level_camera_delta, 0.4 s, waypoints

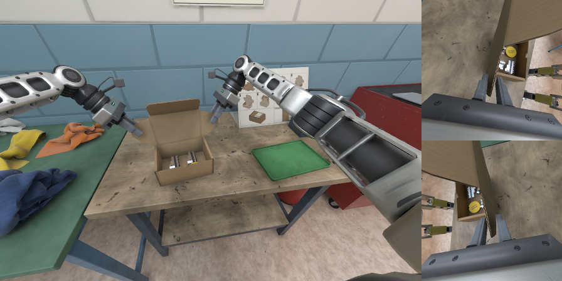R 4 282 478, -53 82 -23, -30 7 95, 22. L -250 283 398, 56 82 11, 30 -7 -95, 18. Base. Head -13 39. Camera 445, 0 63 77, 100 0 0

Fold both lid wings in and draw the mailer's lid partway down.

R500500500500501500491 L500500500500500500492 B500500500 E500500
